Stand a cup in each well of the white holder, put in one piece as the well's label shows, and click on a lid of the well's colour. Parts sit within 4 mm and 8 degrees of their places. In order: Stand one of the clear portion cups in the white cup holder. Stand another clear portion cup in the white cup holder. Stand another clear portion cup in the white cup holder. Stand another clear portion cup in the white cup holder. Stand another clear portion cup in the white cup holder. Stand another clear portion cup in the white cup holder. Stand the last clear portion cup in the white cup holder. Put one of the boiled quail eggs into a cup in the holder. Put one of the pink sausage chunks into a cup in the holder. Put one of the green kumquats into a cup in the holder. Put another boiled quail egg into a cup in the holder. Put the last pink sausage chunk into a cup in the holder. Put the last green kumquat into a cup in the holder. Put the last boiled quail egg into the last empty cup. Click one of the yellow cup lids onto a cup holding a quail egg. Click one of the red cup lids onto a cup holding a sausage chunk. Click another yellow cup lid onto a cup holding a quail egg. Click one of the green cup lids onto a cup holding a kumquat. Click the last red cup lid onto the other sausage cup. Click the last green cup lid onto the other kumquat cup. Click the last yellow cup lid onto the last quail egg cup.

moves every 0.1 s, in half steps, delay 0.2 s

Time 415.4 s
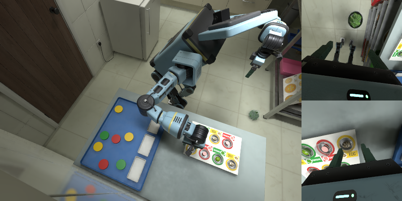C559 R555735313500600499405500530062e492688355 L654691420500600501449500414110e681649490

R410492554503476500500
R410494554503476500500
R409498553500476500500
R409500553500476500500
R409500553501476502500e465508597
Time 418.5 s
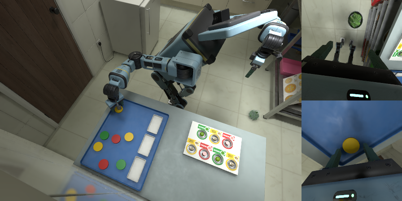C559 R440744378500600500428500431068e472698449 L654691420500600501449500414110e681650490

R501524502
R500516500
R500510500
hold
hold
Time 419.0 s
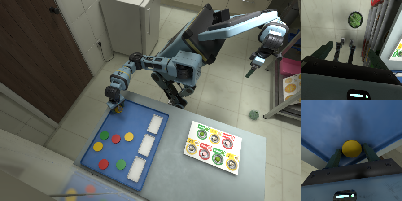C559 R440750379500600500428500431068e473702449 L654691420500600501449500414110e681650490

R500502500500500500480
hold
hold
hold
hold
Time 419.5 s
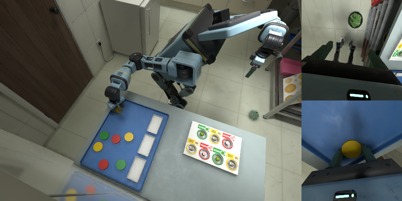C559 R440751379500600500428500431057e473702449 L654691420500600501449500414110e681650490

hold
R505474496
R514444492
R538428480
R562430468e489474483
R578446460e488486476
R588464453e487492467
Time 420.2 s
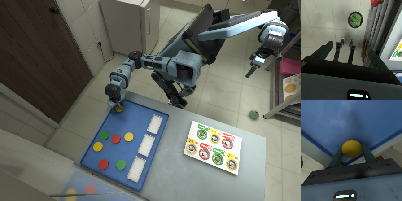C559 R444741377500600499428499431057e472697449 L654691420500600501449500414110e681650490

R594478451e486494463
R595488449e485500456
R596496451
R595500449
R595500449
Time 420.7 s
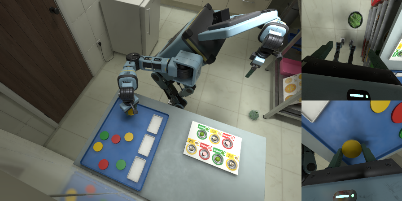C559 R468731364500600500428499431057e468695440 L654691420500600501449500414110e681650490

R595500449
R595500449
R595500449
R595502449
R596502451
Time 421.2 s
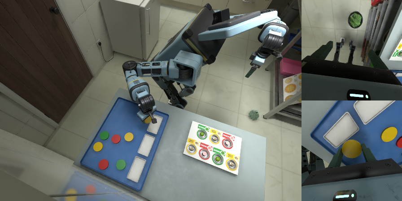C559 R495731351500600500428500431057e465694420 L654691420500600501449500414110e681650490

R595500449
R595500449
R595500449
R595500449
R595502449
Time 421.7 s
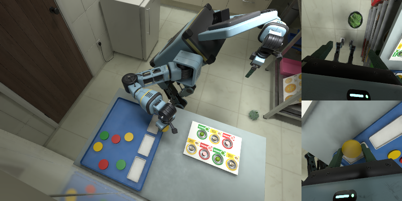C559 R521731337500600500428500431057e468691392 L654691420500600501449500414110e681650490

R595500449
R595500449
R595500449
R595502449
R597502448
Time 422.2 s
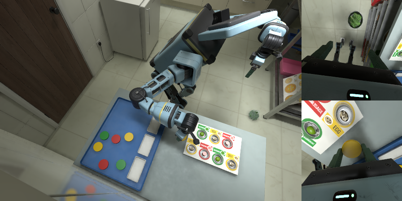C559 R548731323500600500428500431057e483689364 L654691420500600501449500414110e681650490

R595500449
R595500449
R595500449
R595500449
R595502449
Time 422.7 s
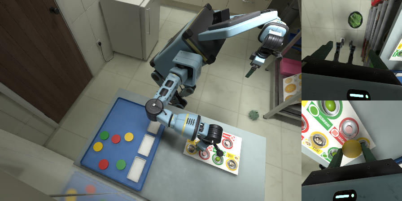C559 R574731310500600500428500431057e505684344 L654691420500600501449500414110e681650490

R595504449
R595506449
R592508449
R583512454
R568516463
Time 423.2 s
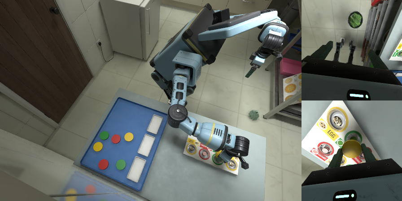C559 R601732296499600500428500431057e533679334 L654691420500600501449500414110e681650490

R542516476
R518514488
R505508493
hold
hold
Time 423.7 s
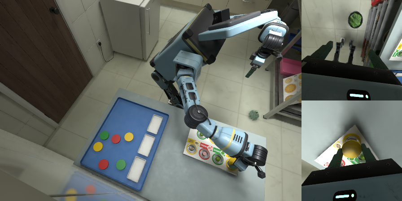C559 R617735288500600500428499431057e553678333 L654691420500600501449500414110e681650490

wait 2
R501506494509500508500
R502512490516500513500
R505514493516500513500
R502512496510500510500
R500508500505500506500
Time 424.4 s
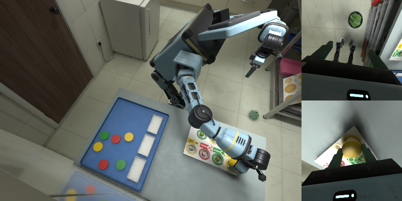C559 R617737287495600506428500431057e561679334 L654691420500600501449500414110e681650490

R498504501
R495502507
R492500509
R494500505497500497500
R498502501495500494500
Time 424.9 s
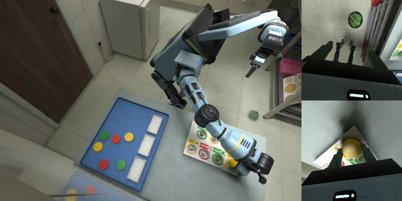C559 R617739287490599511428500431057e567681335 L654691420500600501449500414110e681650490

R500504500487500487500
R500504500482500484500
R502504499488500489500
R502502496
R503502497500500500500
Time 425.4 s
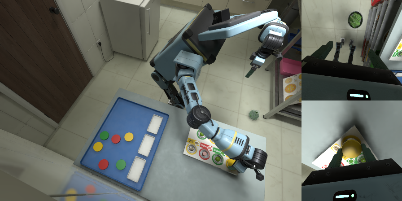C559 R616739288498600502428500431057e555680333 L654691420500600501449500414110e681650490

hold
hold
hold
R500506500
R500512500
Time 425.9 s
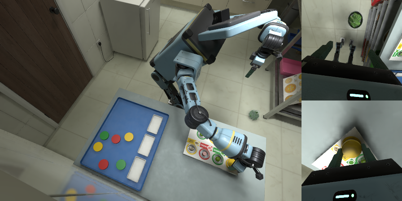C559 R617740287500600500428500431057e554680333 L654691420500600501449500414110e681650490

R500520500
R500526500e503500500
hold
hold
hold
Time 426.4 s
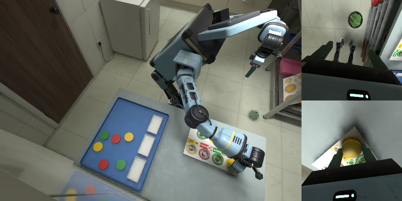C559 R617740287500600499428500431057e555679333 L654691421500600500449500414110e681650490

R499514498
R499506498501500502511
hold
R500502500
hold
R501494502
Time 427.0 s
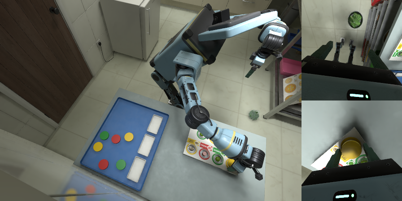C559 R617741287499600500428500431068e555679333 L654691420500600501449500414110e681650490

R500472500
R491450502500502500500
R455454511499504498500
R418474519500504500500
R398490523500504500500
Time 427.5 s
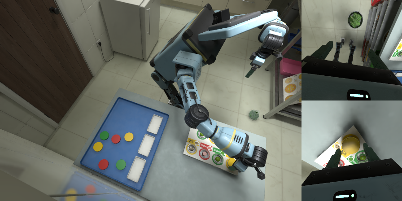C559 R615733288500600500427500432068e554677334 L654691420500600501449500414110e681650490

R396498524502504499500
R396500524503504500500
R396500524501504502500
R398500523500504500500
R396500524500504500500
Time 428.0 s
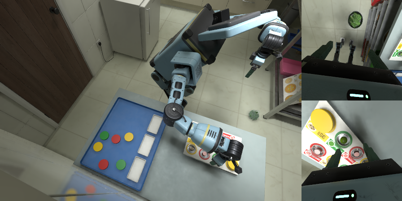C559 R588731294500600500424500435068e525678336 L654691420500600501449500414110e681650490

R396500524501504502500
R398500523501506502500e424534546
R398500523e429526549
R396500524501504502500e436526551
R398500523501504502500
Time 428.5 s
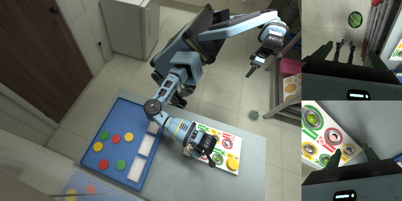C559 R559731300501600499422500438068e501688347 L654691420500600501449500414110e681650490

R398500523500504500500
R398500523500504500500e448516560
R398500523501504502500e451500560
R398500523501504502500e453498563
R398500523500506500500e458492562
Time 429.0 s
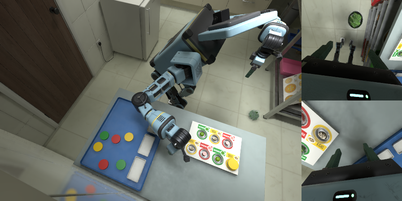C559 R531731306501600500419500441068e484695363 L654691420500600500449500414110e681650490

R398498523e462488561
R398498523501504502500
R398498523501504502500
R398500523500504500500
R398500523498506501500
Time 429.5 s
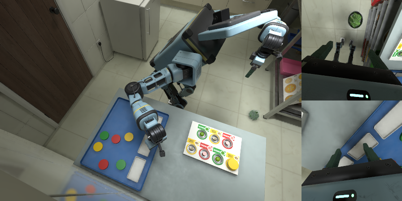C559 R502731312500600500417500444068e473694380 L654691420500600501449500414110e681649490

R398500523
R398500523500504500500
R398502523500504500500
R398506523501504502500
R398512523501504502500
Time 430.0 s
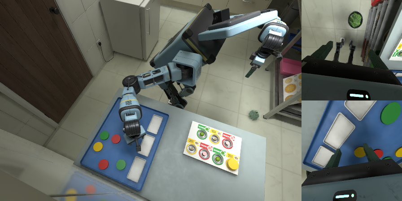C559 R474731318501600500415501448068e468695393 L654691420500600501449500414110e681650491

R401518523498506501500
R404526524
R421536517501504502500
R443542512
R471536505
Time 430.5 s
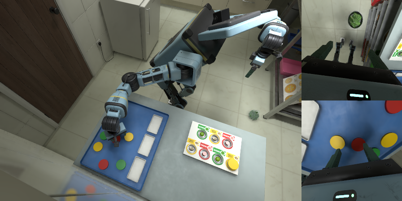C559 R447737324501600500413501451068e466694399 L654691420500600500449500414110e681650491

R488524502498500501500
R498512501
R500504500
hold
hold
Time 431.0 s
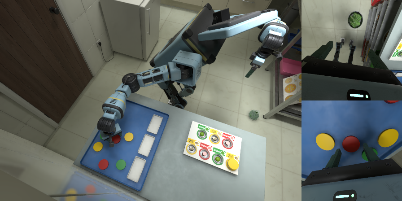C559 R441743326500600500412500452068e467696399 L654691420500600501449500414110e681650491

hold
R503516497
R505530496
R504532499
R502524499
R500516500
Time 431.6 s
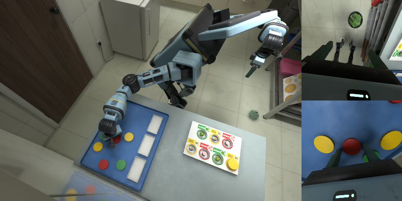C559 R442748325500600500412500452068e467698398 L654691420500600501449500414110e681649490

R500508500
hold
R500502500500500500480
hold
hold
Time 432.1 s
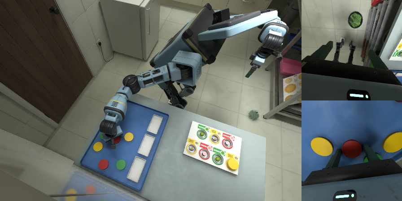C559 R442750325500600500412500452068e467700398 L654691420500600501449500414110e681649490

hold
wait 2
R506472501
R517444499
R544430498
R569432496
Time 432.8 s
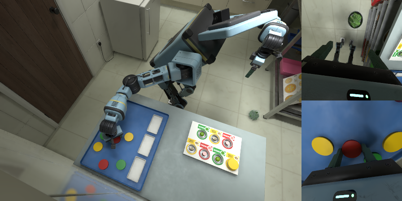C559 R442748325500600500412500452057e467699399 L654691420500600501449500414110e681650490

R589446496
R602464496e497490500
R609480495e501496494
R610488494e503504488
R610494494e507512477
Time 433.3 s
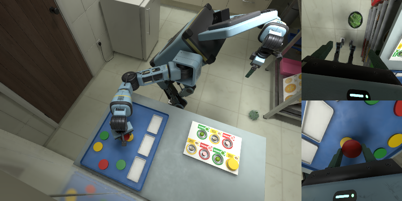C559 R462733324499600500412499452057e466694400 L654691420500600501449500414110e681650490

R610500494e507510474
R610502494e509506467
R610502494e508488463
R610500494e511476456
R610500496e514480450
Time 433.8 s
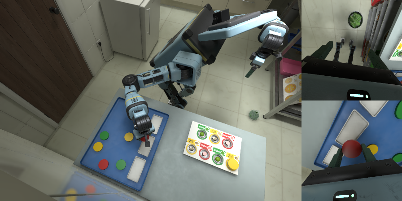C559 R492731323499600500412499452057e468696395 L654691420500600501449500414110e681650490

R610500496
R610502494
R609502492
R609500495
R609500495
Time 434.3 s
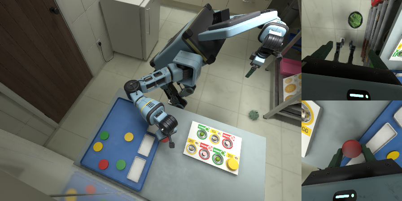C559 R522731322499600500412499452057e473692380 L654691420500600501449500414110e681650490

R609500495
R607500493
R607500493
R609502495
R609500495
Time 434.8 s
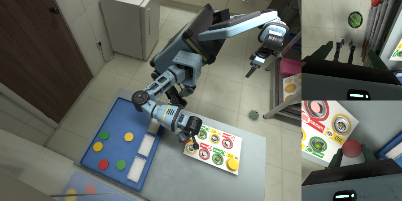C559 R552731321499600500412499452057e486689360 L654691420500600501449500414110e681650490

R607500493
R607502493
R609502495
R609502495
R609504495
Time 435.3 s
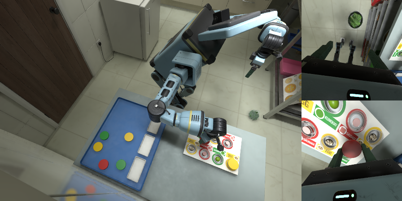C559 R582731319499600500412499452057e508684343 L654691420500600501449500414110e681650490

R606508495
R593512495
R577516497e572498488 Le500500500
R550514498e545506495
R524512498
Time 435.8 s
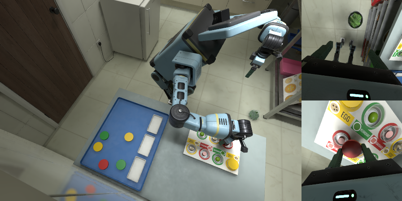C559 R611733318499600500412499452057e535678334 L654691420500600501449500414110e681650490

R507508497
hold
R500500500
hold
hold
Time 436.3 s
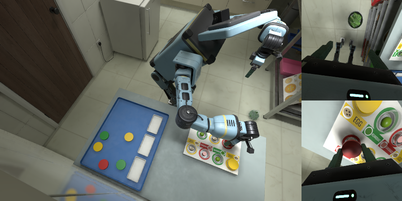C559 R618735318500600500412500452057e542679333 L654691420500600501449500414110e681650490

R502506499511500504500
R505512496519500508500e532492498
R503514495518500509500e534492498
R502510496512500508500e526498500
R497508500e510502500
R500504503
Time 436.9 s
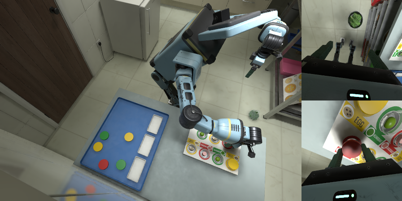C559 R619738317494599511412500452057e546678333 L654691420500600501449500414110e681649490

R497502505
R495500509
R496500508499500498500
R498502504495500497500
R500504500485500491500
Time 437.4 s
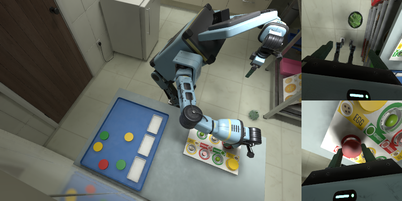C559 R618738319493599512412500452057e547678333 L654691420500600501449500414110e681650490

R499506498478500489500
R500504497485500491500
R502502496
hold
R502500499
